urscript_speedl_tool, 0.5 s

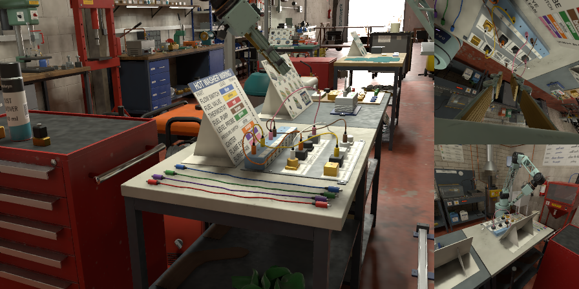R 194 150 1378, 65 75 13, -19 -1 98, 26. Base. Camera 1315, -1 28 96, 100 3 0

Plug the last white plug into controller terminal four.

speedl(in_tool([-0.063, 0.050, 0.062, -0.19, -0.02, -0.18]), a=5)
rq_move(218)
set_base([0.000, 0.000, 0.000])
